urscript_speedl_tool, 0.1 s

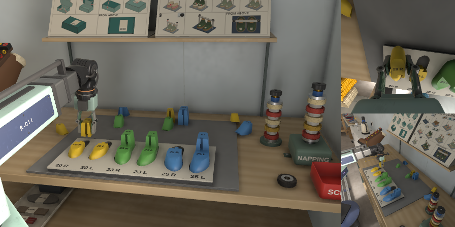R -322 457 1023, -9 100 2, 99 10 -4, 35. Base. Camera 532, -1 37 93, 100 2 0

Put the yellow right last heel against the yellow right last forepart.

speedl(in_tool([-0.037, -0.006, 0.003, 0.00, 0.00, 0.16]), a=5)
rq_move(191)
set_base([0.000, 0.000, 0.00])
